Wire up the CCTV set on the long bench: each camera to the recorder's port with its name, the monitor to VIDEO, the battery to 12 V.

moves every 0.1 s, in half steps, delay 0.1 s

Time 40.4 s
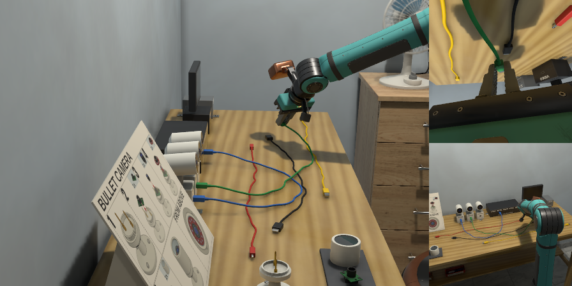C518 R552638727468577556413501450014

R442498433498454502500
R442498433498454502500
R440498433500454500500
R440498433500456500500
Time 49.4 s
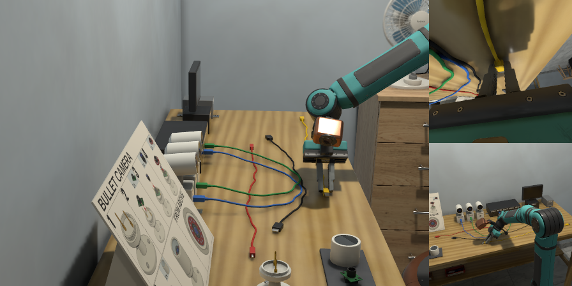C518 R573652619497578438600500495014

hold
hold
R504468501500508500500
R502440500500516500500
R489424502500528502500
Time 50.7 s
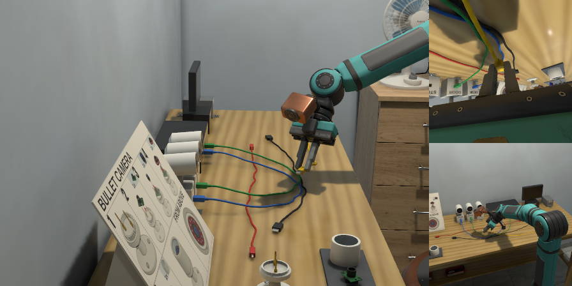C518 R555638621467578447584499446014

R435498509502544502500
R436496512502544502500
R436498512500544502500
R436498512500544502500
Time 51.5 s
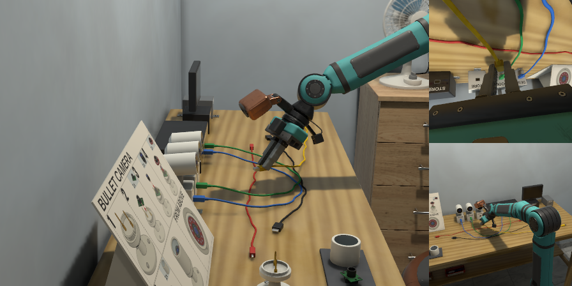C518 R531638625443578474541499409014

R438500512500544502500
R434506513500544502500
R432518513500544502500
R434528511502536500500
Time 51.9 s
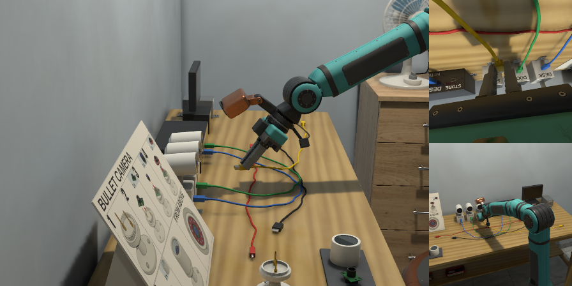C518 R519638627438578491514500401014

R445534509502528500500
R468524506
R489508504500506502500
hold
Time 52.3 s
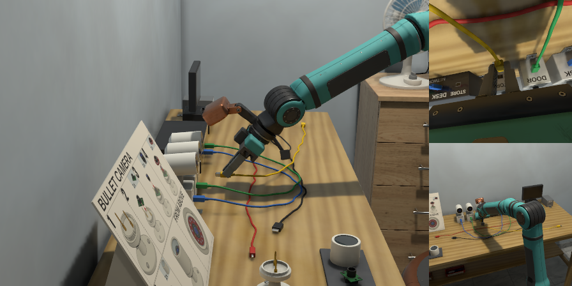C518 R508645629438579504495501400014

hold
hold
R484498509
R466498518
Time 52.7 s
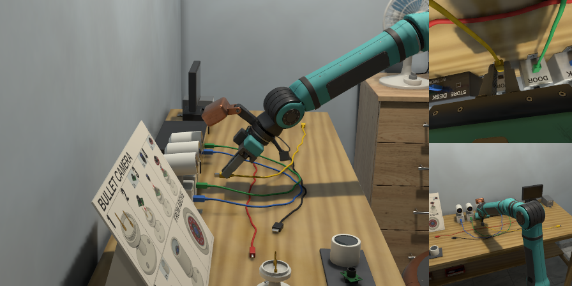C518 R508645629438578504495500400014

R455498521498500500500
R456498516
R466496507
R473496503
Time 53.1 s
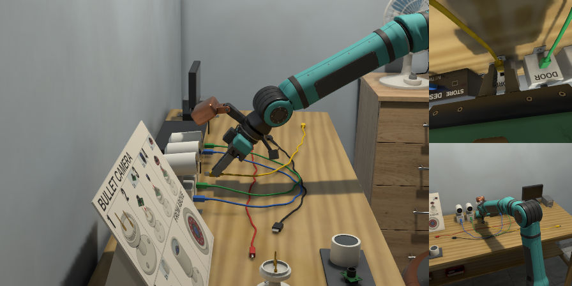C518 R500645632438578503495499400014

R479498502
R481496502
R479500502
R479500502
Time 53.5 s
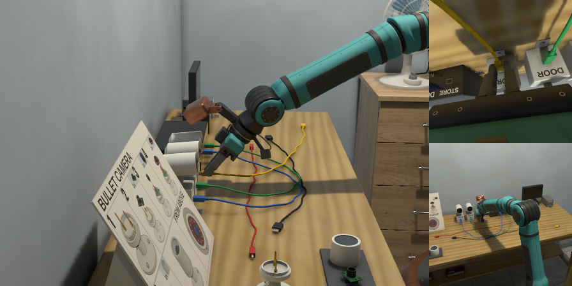C518 R496645632438578503495500400014

hold
hold
hold
R498500500
R502498500500500502511
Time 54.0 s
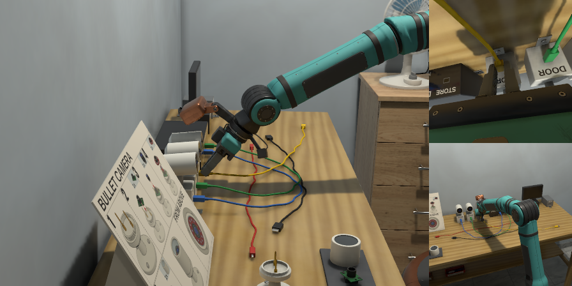C518 R494645632439579503495500400014

R504498499
hold
hold
hold
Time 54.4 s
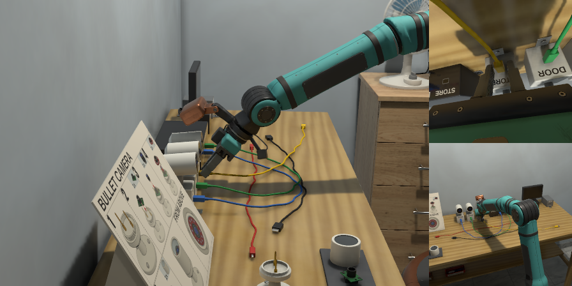C518 R494645632438579503495500400025

hold
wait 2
R522474504500506502500
R542454513500514502500
R566438536502524502500
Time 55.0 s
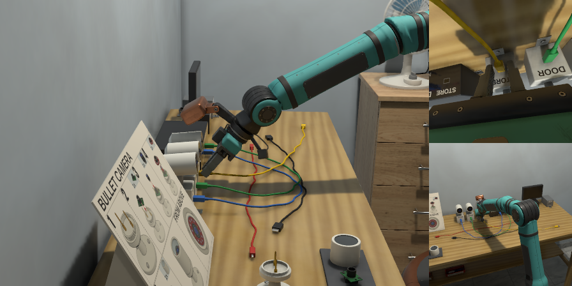C518 R495644632438578504494499400025

R578444561502532500500
R578462587500538500500
R573480605500540500500
R567492614500540500500
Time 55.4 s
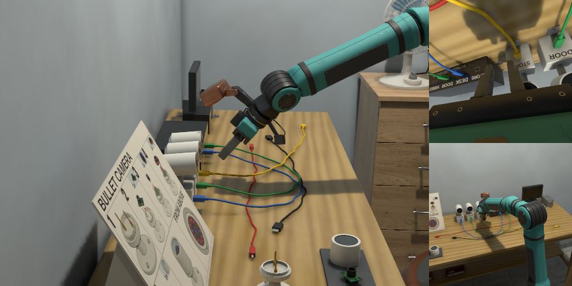C518 R508634642439578515475499403025

R566496615502540500500
R566498617502540498500
R566500617502540498500
R566500617502540500500
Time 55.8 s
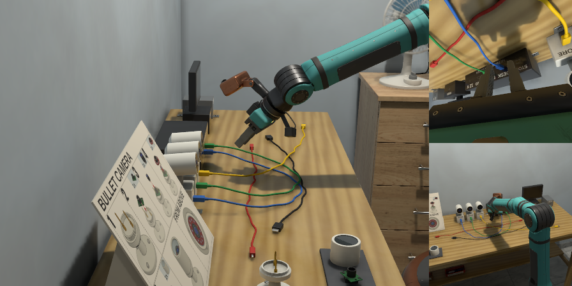C518 R520634663445578530451499413025

R568500616502540500500
R568500616500540500500
R568500618500540498500
R568500618502542498500
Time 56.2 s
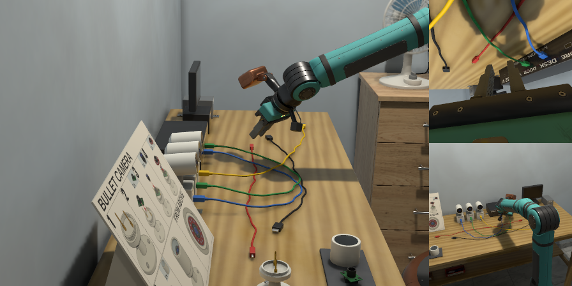C518 R532634685454577543431499428025

R566500615502542498500
R567500614502540500500
R569500614502540500500
R571500614502540498500
